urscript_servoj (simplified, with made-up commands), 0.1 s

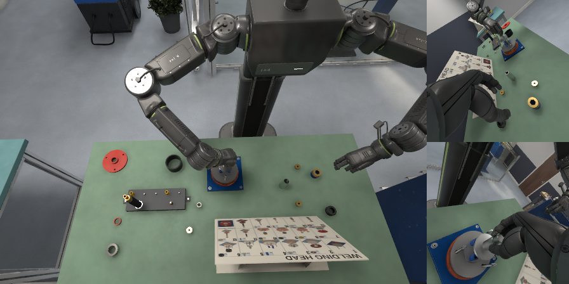R joints 67 64 -91 107 113 -64 -85, 380 -212 152, 0 1 -100, -42 91 1, 14, tips 12 26 104, 20 52 105, 4 53 105, -8 35 47, -18 35 43. L joints 73 72 -90 115 103 -47 -43, 426 217 201, 0 0 -100, -25 97 0, 43, tips 13 -12 104, 20 -68 105, 5 -67 105, -9 -34 56, -18 -32 50. Torso joints 765. Base. Camera 700 -251 936, -46 -1 -89, 3 100 -2
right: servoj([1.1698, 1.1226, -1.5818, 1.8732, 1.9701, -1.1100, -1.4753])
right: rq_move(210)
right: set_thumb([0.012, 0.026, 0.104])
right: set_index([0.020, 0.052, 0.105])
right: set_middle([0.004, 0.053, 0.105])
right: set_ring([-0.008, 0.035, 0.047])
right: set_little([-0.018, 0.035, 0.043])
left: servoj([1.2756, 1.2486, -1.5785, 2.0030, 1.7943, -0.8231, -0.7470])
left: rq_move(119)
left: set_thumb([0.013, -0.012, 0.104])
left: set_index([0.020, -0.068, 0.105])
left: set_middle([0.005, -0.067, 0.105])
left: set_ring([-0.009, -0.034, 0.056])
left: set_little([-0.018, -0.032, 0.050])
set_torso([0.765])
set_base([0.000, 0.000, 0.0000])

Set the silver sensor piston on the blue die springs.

right: servoj([1.1395, 1.1121, -1.5770, 1.8267, 2.0141, -1.1126, -1.5342])
right: rq_move(254)
right: set_thumb([0.016, 0.045, 0.097])
right: set_index([0.018, 0.041, 0.101])
right: set_middle([0.005, 0.045, 0.102])
right: set_ring([-0.008, 0.036, 0.047])
right: set_little([-0.018, 0.034, 0.043])
left: rq_move(118)
left: set_little([-0.018, -0.033, 0.050])
set_base([0.000, 0.000, -0.0003])
